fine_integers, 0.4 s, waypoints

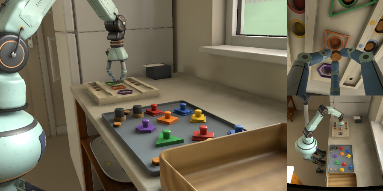R 410 274 67, 0 -1 -100, 96 -28 0, 22, tips 0 -17 147, 18 10 146, -17 10 147. Base. Camera 43 -945 321, 36 90 -26, 92 -38 -5
41023,27352,6658,25066,18890,-117,2248,0,-1743,14670,1751,1049,14642,-1718,1001,14657,0,0,0

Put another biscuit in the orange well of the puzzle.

40607,28664,4445,25302,18605,-119,1908,0,-1613,14626,1587,996,14575,-1600,887,14641,4,-4,0
